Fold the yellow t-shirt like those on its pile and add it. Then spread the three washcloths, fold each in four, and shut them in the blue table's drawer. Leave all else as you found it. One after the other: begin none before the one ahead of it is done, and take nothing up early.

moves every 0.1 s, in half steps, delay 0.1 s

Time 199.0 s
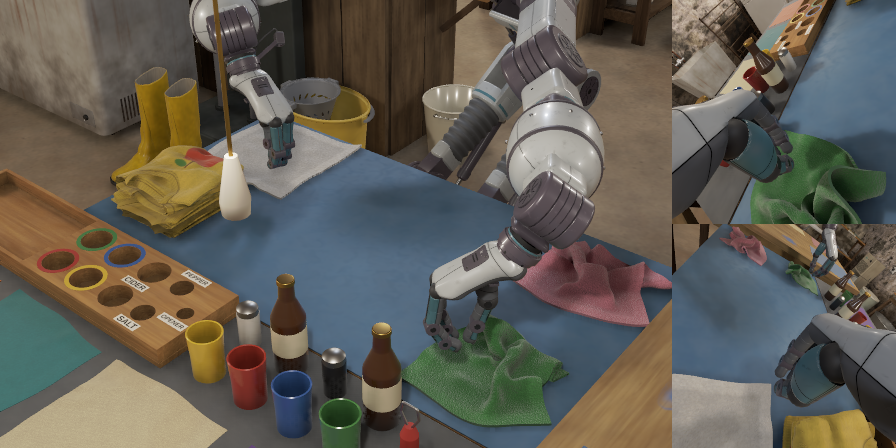C533 R465727659500600501549501413003t522546653i530570655m506570654e433693790 L539730526501600500600499507004t522454653i529430655m505429654e584672632

hold
hold
L500502500
L500504500
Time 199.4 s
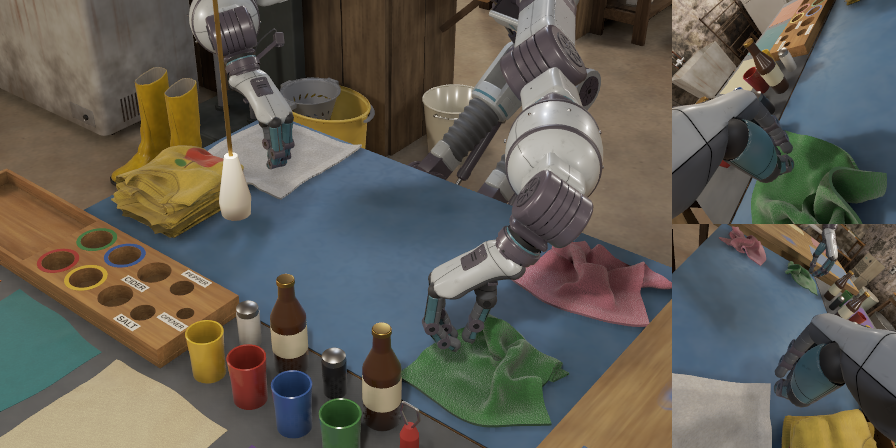C533 R465727659500600501549500413003t522546653i530570655m506570654e433693790 L539730526501600500600499507004t522454653i529430655m505429654e584672632

L500504500
L500504500
L500506500
L500506500
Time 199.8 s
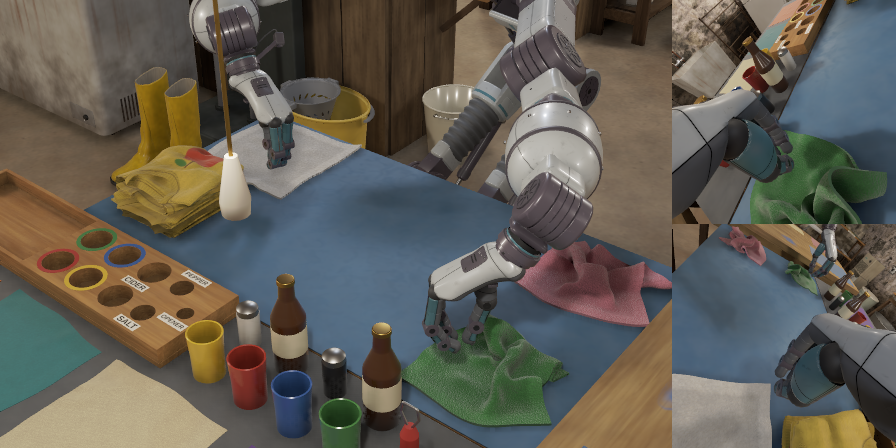C533 R465727659500600500549500413003t522546653i530570655m506570654e433693790 L539731526501600500600499507004t522454653i529430655m505429654e584673632

L500506500
L500504500
L500504500
hold
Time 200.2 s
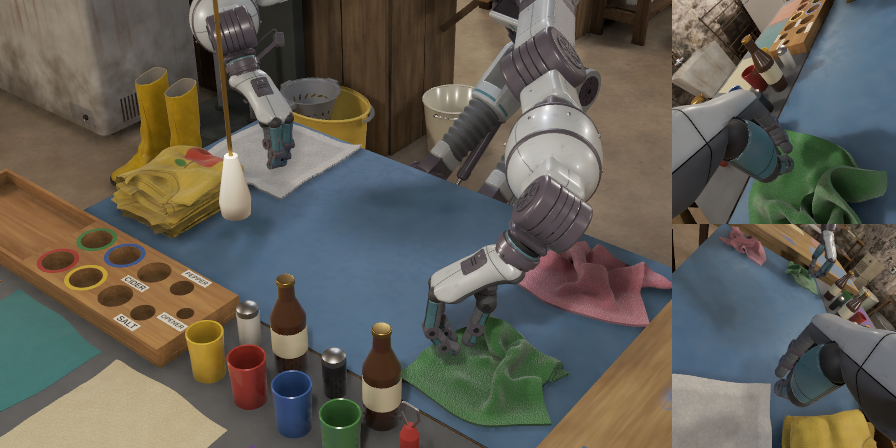C533 R465727659500600500549500413003t522546653i530570655m506570654e433693790 L539732526501600500600499507004t522454653i529430655m505429654e584673632

hold
hold
L498500504
hold
L494498504
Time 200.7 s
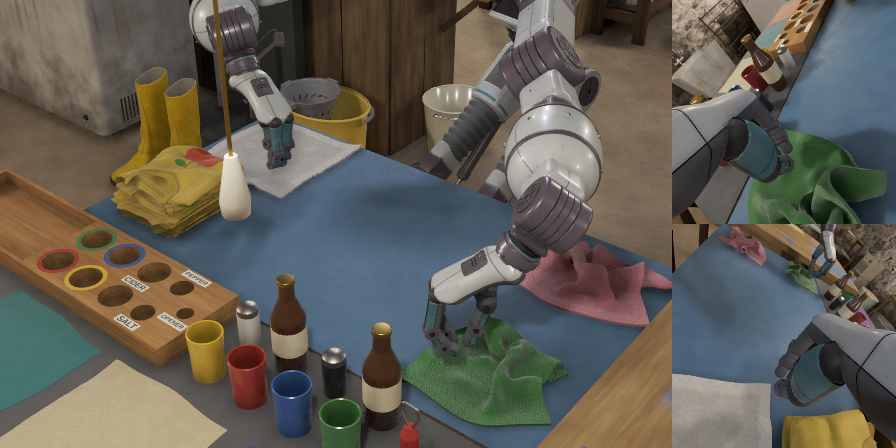C533 R465727659500600501549501413003t522546653i530570655m506570654e433693790 L539732526501600500600499507004t522454653i529430655m505429654e581670633

hold
hold
hold
hold
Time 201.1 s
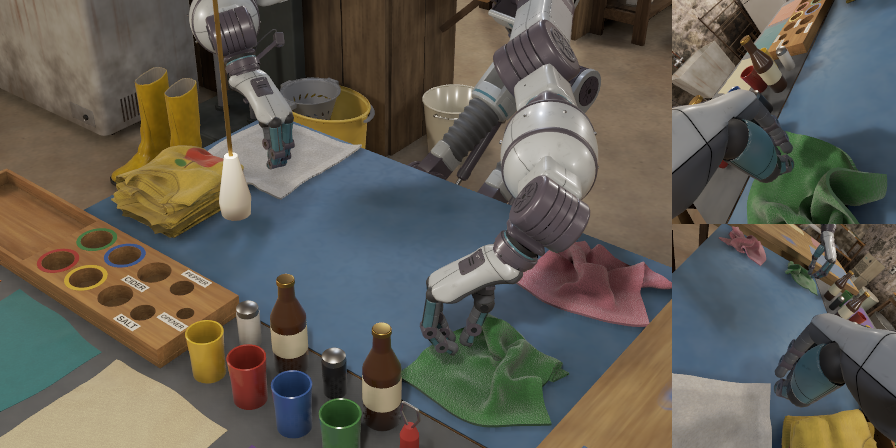C533 R465727659500600501549500413003t522546653i530570655m506570654e433693790 L538732526501600500600499507004t522454653i529430655m505429654e581670633

L502500500
L504500496500498500500
L506500492500492498500e516516494
L510500486500488496500e522522492
L512498482500484496500e528524493
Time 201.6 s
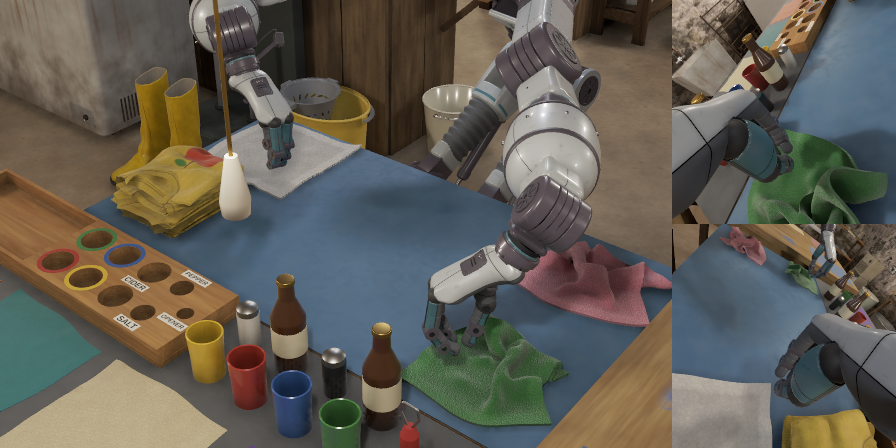C533 R465727660500600501549501413003t522546653i530570655m506570654e433693790 L539732526502600500600498509004t522454653i529430655m505429654e583672633

L517502476500478494500e534532493
L515494472500474496500e540528495
L517496474498470496500e546536491
L516494478498468496500
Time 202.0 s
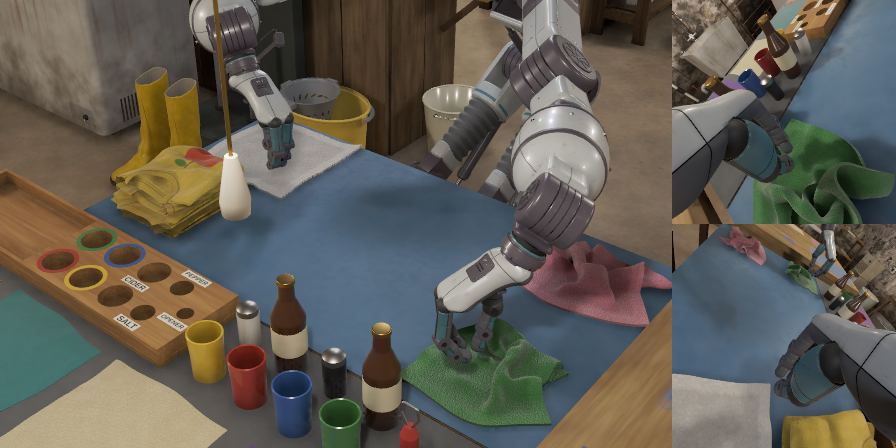C533 R465727659500600501549500413003t522546653i530570655m506570654e433693790 L543732521506600502596494527004t522454653i529430655m505429654e592679631

L514492482496468498500
L510496488496468498500
L504496494496468500500
L498496502496468502500
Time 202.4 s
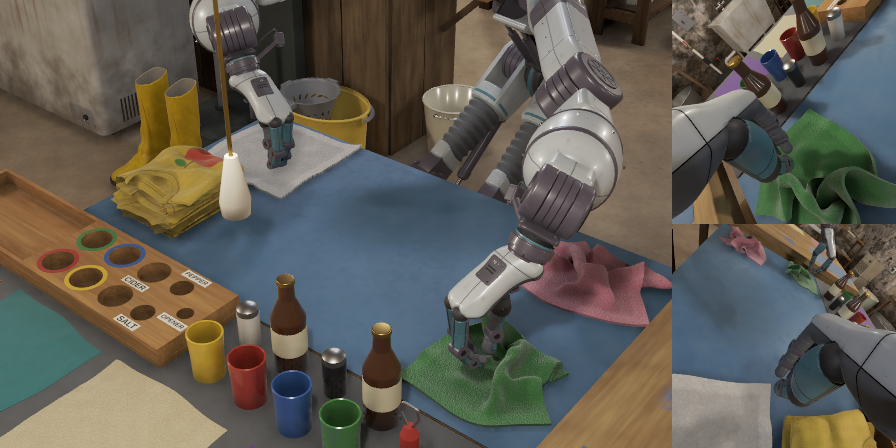C533 R465727659500600500549500413003t522546653i530570655m506570654e433693790 L546730517508600502586492550004t522454653i529430655m505429654e605688631

L496498508496472504500
L492500516498476506500e560520505
L490502520498478508500
L490502522498480508500
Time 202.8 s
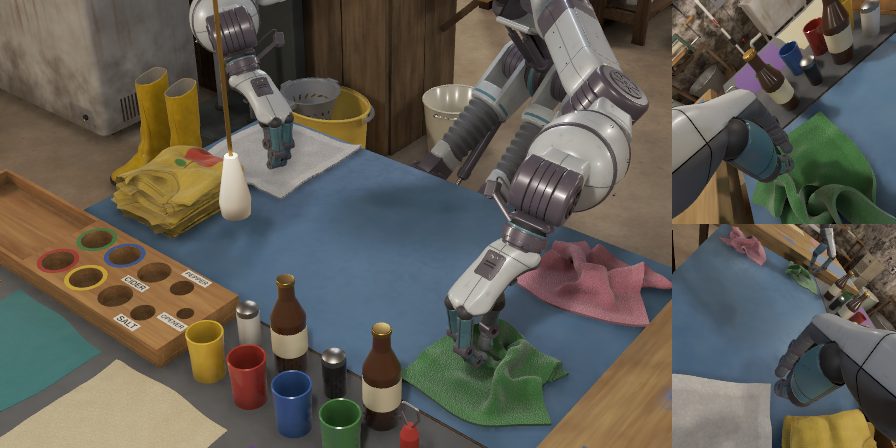C533 R465727659500600500549500413003t522546653i530570655m506570654e433693790 L544729519506600501575495567004t522454653i529430655m505429654e618693632

L490504522500484506500
L490504522500488506500
R500500500 L490502518500492506500
L496502512
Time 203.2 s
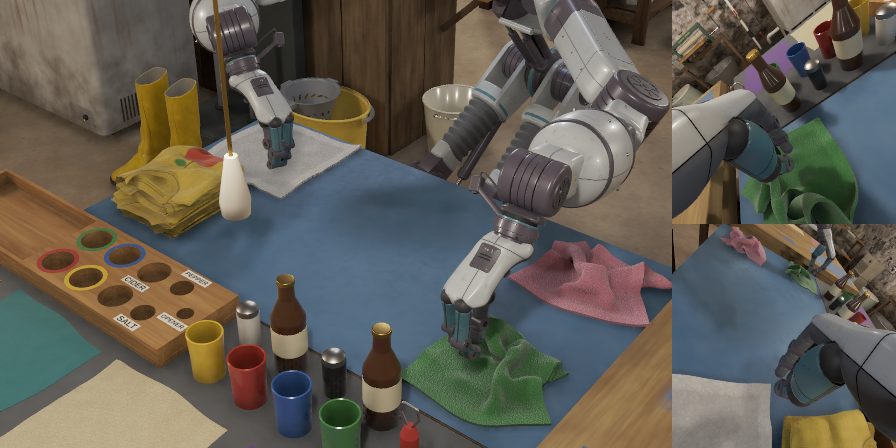C533 R465727659500600500549500413003t522546653i530570655m506570654e433693790 L542730524501600500567500575004t522454653i529430655m505429654e625695633

L498502504500498502500
L500502502
hold
L500500500
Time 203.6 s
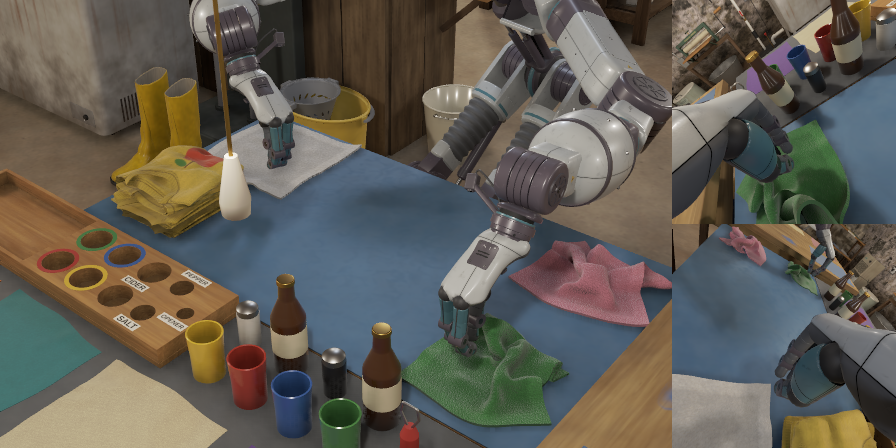C533 R465727659500600500549500413003t522546653i530570655m506570654e433693790 L541730525500600500565501576004t522454653i529430655m505429654e626696633

hold
L500504498
L500512498
L500522496
L500528496
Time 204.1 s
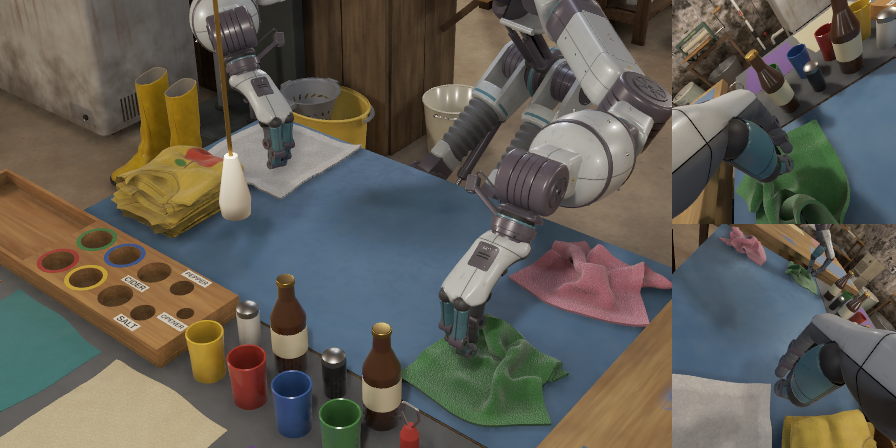C533 R465727659500600500549500413003t522546653i530570655m506570654e433693790 L541732525500600500566500575004t522454653i529430655m505429654e626696633

L500528496502500498500e494502500
L500528496e494502500
L500526494e496504502
L500524494
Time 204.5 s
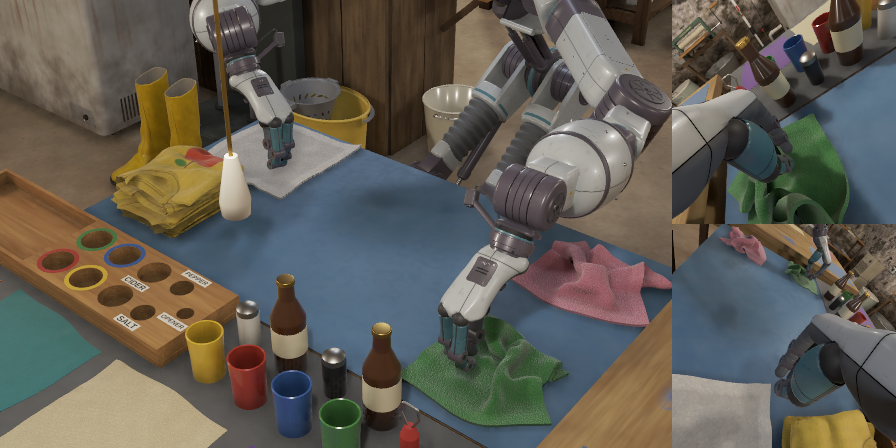C533 R465727659500600500549500413003t522546653i530570655m506570654e433693790 L541738524501600501566499576004t522454653i529430655m505429654e624697633

L500516496
L500508500
hold
hold
